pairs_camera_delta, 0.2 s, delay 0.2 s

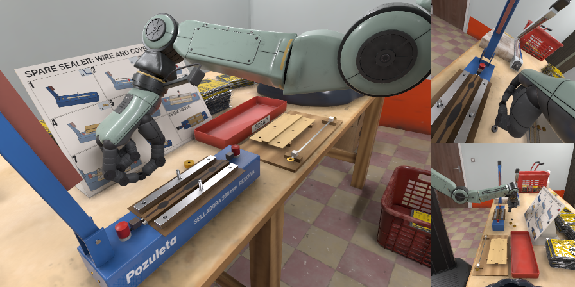R -142 66 497, 14 90 42, -79 35 -50, 3, tips 22 40 128, 24 69 131, 8 54 76, -14 52 68. Base. Camera 352, -9 -87 -48

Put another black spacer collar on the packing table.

position x=+5 y=+52 z=+28 rotation rx=+0.5 ry=-0.3 rz=+0.4 grip=-3 thumb thumb_x=+1 thumb_y=+3 thumb_z=-1 index index_x=+1 index_y=-3 index_z=-2 middle middle_x=+0 middle_y=+0 middle_z=+0 ring ring_x=+0 ring_y=+0 ring_z=+0 | base forward=+0 left=+0 turn_left=+0.0
